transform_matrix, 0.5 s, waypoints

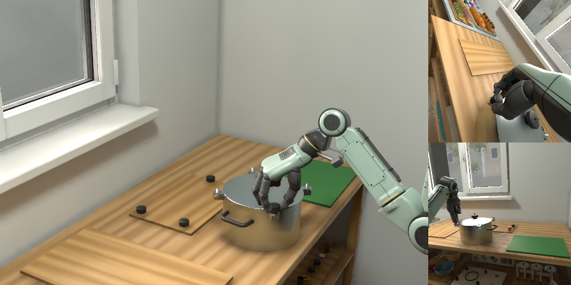R 446 138 938, 12 -3 -99, 59 81 5, 22, tips 19 35 148, 31 75 150, 8 77 149, -13 48 76. Base. Camera -448 1210 1662, 67 -64 -37, -68 -73 2
matrix: -0.800 0.589 0.115 0.446 0.590 0.807 -0.025 0.138 -0.108 0.048 -0.993 0.938; gripper: 0.022; thumb: 0.019 0.035 0.148; index: 0.031 0.075 0.150; middle: 0.008 0.077 0.149; ring: -0.013 0.048 0.076
base: 0.000 0.000 0.000

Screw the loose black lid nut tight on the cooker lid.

matrix: -0.229 0.973 0.045 0.446 0.973 0.227 0.033 0.139 0.022 0.051 -0.998 0.938; gripper: 0.007; thumb: 0.021 0.045 0.146; index: 0.031 0.071 0.149; middle: 0.008 0.073 0.148; ring: -0.013 0.050 0.070
